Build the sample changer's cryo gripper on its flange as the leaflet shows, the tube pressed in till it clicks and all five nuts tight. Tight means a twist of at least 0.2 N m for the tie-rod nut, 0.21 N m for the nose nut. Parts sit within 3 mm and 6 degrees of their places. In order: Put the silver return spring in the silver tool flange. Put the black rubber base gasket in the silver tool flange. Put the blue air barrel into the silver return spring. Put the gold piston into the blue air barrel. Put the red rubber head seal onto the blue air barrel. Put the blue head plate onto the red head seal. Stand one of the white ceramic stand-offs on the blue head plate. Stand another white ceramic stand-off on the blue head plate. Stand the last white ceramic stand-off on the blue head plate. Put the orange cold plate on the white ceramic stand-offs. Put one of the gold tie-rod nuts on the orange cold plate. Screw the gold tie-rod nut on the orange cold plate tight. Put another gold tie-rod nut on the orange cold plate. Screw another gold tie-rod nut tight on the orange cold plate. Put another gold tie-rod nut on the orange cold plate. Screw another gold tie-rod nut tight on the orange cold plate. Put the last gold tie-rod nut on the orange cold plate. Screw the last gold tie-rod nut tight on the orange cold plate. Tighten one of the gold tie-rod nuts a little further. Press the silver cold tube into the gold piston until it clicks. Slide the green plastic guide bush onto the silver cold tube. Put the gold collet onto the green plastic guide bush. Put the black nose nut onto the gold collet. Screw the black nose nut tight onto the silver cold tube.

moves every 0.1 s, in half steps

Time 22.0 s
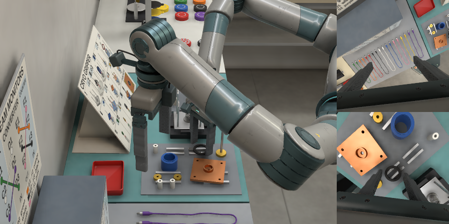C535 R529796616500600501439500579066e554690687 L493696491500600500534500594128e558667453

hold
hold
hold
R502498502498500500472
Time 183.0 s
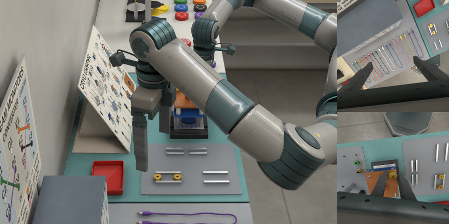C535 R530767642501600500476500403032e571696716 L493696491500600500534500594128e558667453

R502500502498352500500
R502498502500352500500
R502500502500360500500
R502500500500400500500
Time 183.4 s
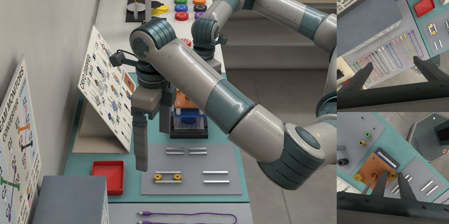C535 R530767642501600500562499422032e570700716 L493696491500600500534500594128e558667453

R502498500500444500500
hold
hold
hold
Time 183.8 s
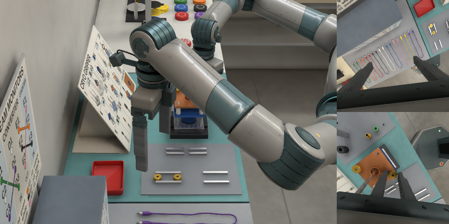C535 R530767642501600500574499433032e570701716 L493696491500600500534500594128e558667453

hold
R502500502500500500480
hold
hold
hold
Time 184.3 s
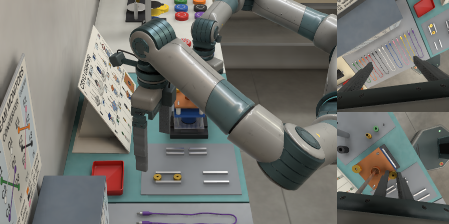C535 R529767642501600500574499433024e570701716 L493696491500600500534500594128e558667453

R504500501500518500500e500492498
R504500501500546500500
R504500501500582500500
R504500501500612500500
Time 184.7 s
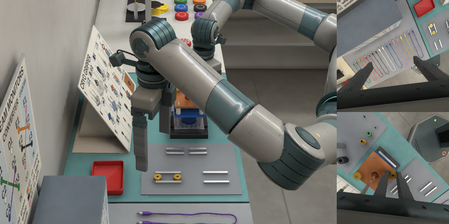C535 R529767642501600500552500415024e570699716 L493696491500600500534500594128e558667453

R504500501500632500500e502484498
R504500501500642500500
R504500501502646500500
R504500501502648500500
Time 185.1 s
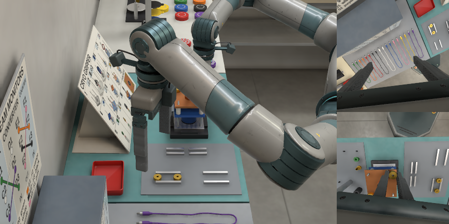C535 R529767642501600500486500401024e571697716 L493696491500600500534500594128e558667453

R504500499502648500500e501478496
R502500500500648500500
R502500500500646500500
R502500502500646500500e500478492
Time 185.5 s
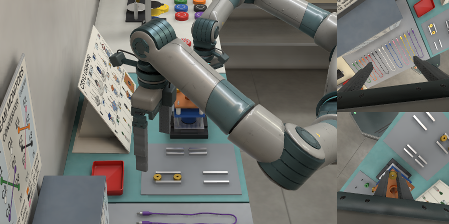C535 R530767642501600500412500453023e571693716 L493696491500600500534500594128e558667453

R502500502502646500500
R502500502502648500500
R502500502502648500500
R502500502502648500500e500474490
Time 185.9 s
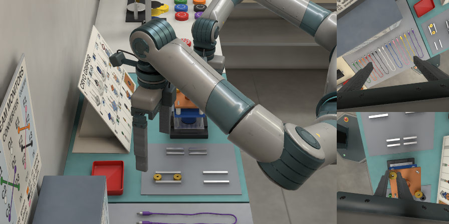C535 R529767642500600500403500524023e572690715 L493696491500600500534500594128e558667453

R502500502502648500500
R502500502502648500500
R502500502502646500500e502472491
R504500501500646500500
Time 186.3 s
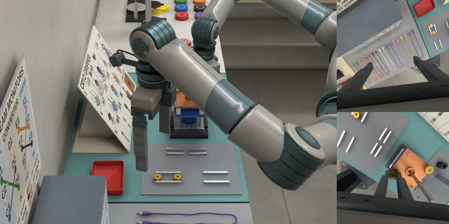C535 R529767642500600500462500592023e572685714 L493696491500600500534500594128e558668453

R504500501500646500500
R504500501502648500500e501468485
R504500501502648500500
R504500501502648500500
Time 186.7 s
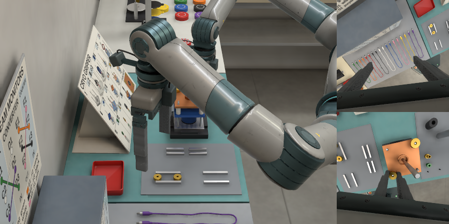C535 R529767642500600500543500590023e573680712 L493696491500600500534500594128e558667453

R504500501502646500500
R504500499502646500500e499462478
R504500499502646500500
R504500499502648500500
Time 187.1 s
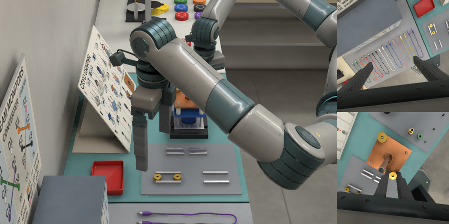C535 R529767642500600500596500529023e574674710 L493696491500600500534500594128e558667453

R504500499502622498500
R504500499502578498500
hold
hold
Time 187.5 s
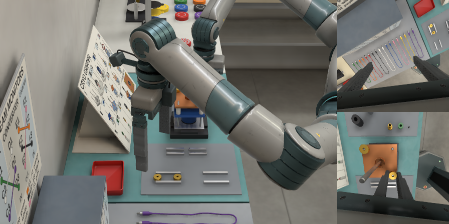C535 R530767642500600500599500486023e574670708 L493696491500600500534500594128e558667453

hold
hold
R502500500500468500510
R502500500500434500509
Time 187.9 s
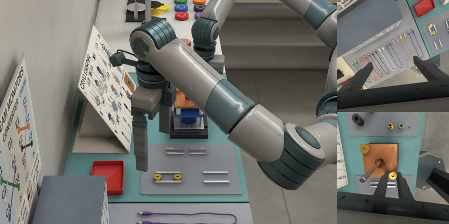C535 R530767642500600501600500492033e574670707 L493696491500600500534500594128e558667453

R502500500500398498500e492530510
R502498502500374498500
R502498502498360500500
R502498502498356500500
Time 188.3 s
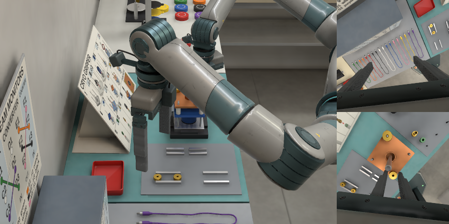C535 R530767642501600501581499558032e573675710 L493696491500600500534500594128e558667453

R502498502498354500500e495536515
R502498502500354500500
R502498502500352500500
R502500500500352500500e494532510
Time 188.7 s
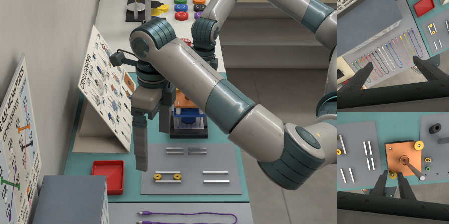C535 R530767642501600501522499598032e573681712 L493696491500600500534500594128e558667453

R502500502498352500500
R502498502498354500500
R502498502498354500500e496530509
R502498502498354500500
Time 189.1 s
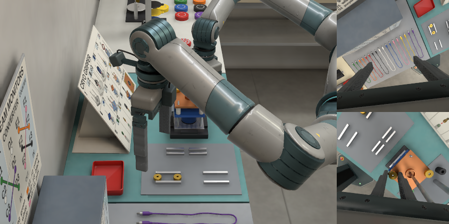C535 R529767642500600500434500576032e572686714 L493696491500600500534500594128e558667453

R502500502500352500500
R502500500500352500500
R502500500500352500500e495526503
R502498500498354500500
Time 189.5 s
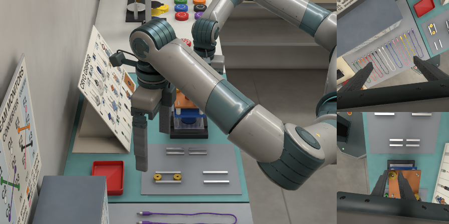C535 R529767642500600500400500502032e571690715 L493696491500600500534500594128e558667453

R502498502500354500500
R504498501500354500500
R502498502500352500500e494522499
R502498502500352500500
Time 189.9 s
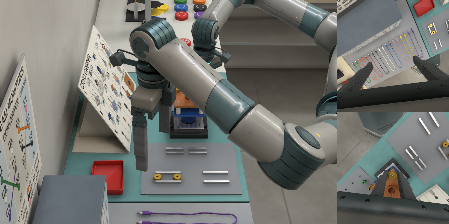C535 R530767642500600500431500427032e571694716 L493696491500600500534500594128e558667453

R502500502500352500500
R502498502500354500500e493520497
R502500502500354500500
R502498502500354500500
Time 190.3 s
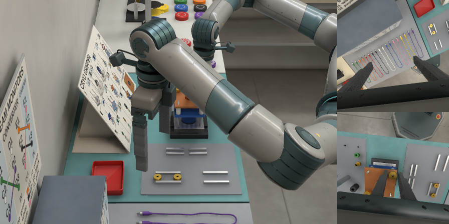C535 R529767642500600500497500400032e570698716 L493696491500600500534500594128e558667453

R504498501500352500500e496518499
R504498501500360500500
R502500500500398500500
hold
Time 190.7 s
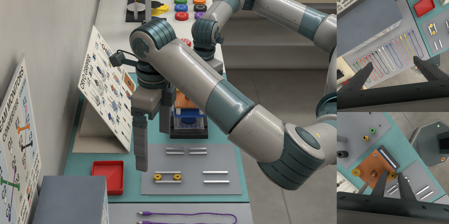C535 R530767642501600500571500429032e570700716 L493696491500600500534500594128e558668453

R502498502500478500500
R502498502
hold
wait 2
R502498502500502500480
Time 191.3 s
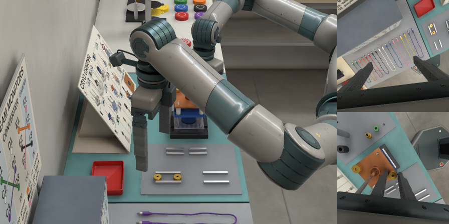C535 R530767642501600500574500433032e570701716 L493696491500600500534500594128e558668453

hold
R502498502500500500500
hold
R502498502500516500500
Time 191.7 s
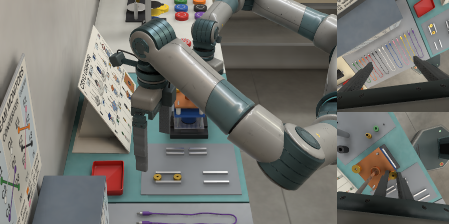C535 R529767642501600500574500433024e570701716 L493696491500600500534500594128e558668453

R502498502500546500500
R502498502500582500500e499488496
R502498502500614500500
R502498500500632500500
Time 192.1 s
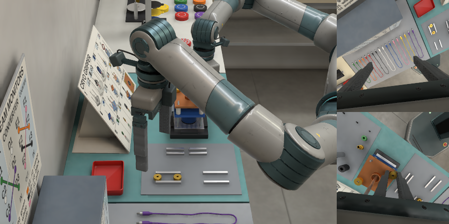C535 R529767642501600500536500407024e570699716 L493696491500600500534500594128e558667453

R502498500500642500500
R502498500502646500500e502478498
R502498500502646500500
R502498502502648500500
